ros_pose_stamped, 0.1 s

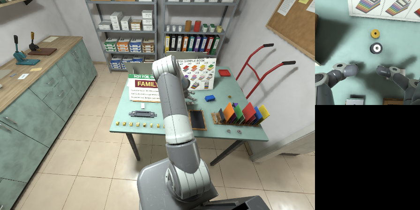R 662 -329 46, 29 -23 -93, -31 -94 13, 38, tips 0 -32 158, 30 125 156, 0 29 160, -30 125 156. Base. Head -20 50. Camera 12 129 865, 61 -22 -77, -34 -94 0
pose: {position: {x: 0.6620, y: -0.3293, z: 0.0464}, orientation: {x: 0.972, y: -0.144, z: 0.163, w: 0.092}}
gripper: {position: 0.0381}
thumb: {thumb_x: 0.0000, thumb_y: -0.0320, thumb_z: 0.1578}
index: {index_x: 0.0303, index_y: 0.1252, index_z: 0.1564}
middle: {middle_x: 0.0000, middle_y: 0.0293, middle_z: 0.1598}
ring: {ring_x: -0.0303, ring_y: 0.1252, ring_z: 0.1564}
base: {forward: 0.0000, left: 0.0000, turn_left: 0.000}
head: {pan: -0.349, tilt: 0.871}

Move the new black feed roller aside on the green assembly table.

pose: {position: {x: 0.6788, y: -0.3455, z: 0.0463}, orientation: {x: 0.978, y: -0.086, z: 0.173, w: 0.079}}
gripper: {position: 0.0379}
thumb: {thumb_x: 0.0000, thumb_y: -0.0323, thumb_z: 0.1574}
index: {index_x: 0.0303, index_y: 0.1255, index_z: 0.1568}
middle: {middle_x: 0.0000, middle_y: 0.0294, middle_z: 0.1597}
ring: {ring_x: -0.0303, ring_y: 0.1255, ring_z: 0.1568}
head: {pan: -0.348, tilt: 0.872}
